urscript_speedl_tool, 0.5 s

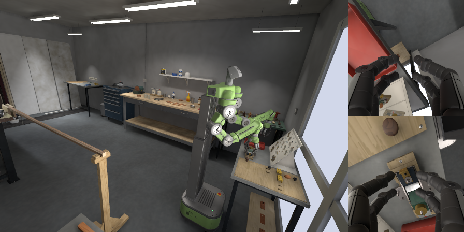R 777 695 1259, 5 100 4, -62 0 78, 38, tips 19 -27 146, 18 27 147, -18 26 146, -18 -26 146. L 1081 669 1580, 0 100 0, 89 1 46, 26, tips 18 21 146, 18 -21 147, -18 -21 147, -18 21 147. Base. Camera 766, 3 32 95, 100 -8 0

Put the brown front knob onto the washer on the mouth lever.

speedl(in_tool([0.144, -0.045, 0.018, 0.00, 0.09, -0.05]), a=5) # right
rq_move(178) # right
set_thumb([0.000, 0.000, 0.000]) # right
set_index([0.000, 0.000, 0.000]) # right
set_middle([0.000, 0.000, 0.000]) # right
set_ring([0.000, 0.000, 0.000]) # right
speedl(in_tool([0.000, 0.000, 0.000, 0.00, 0.00, 0.00]), a=5) # left
rq_move(203) # left
set_thumb([0.000, 0.000, 0.000]) # left
set_index([0.000, 0.000, 0.000]) # left
set_middle([0.000, 0.000, 0.000]) # left
set_ring([0.000, 0.000, 0.000]) # left
set_base([0.000, 0.000, 0.000])
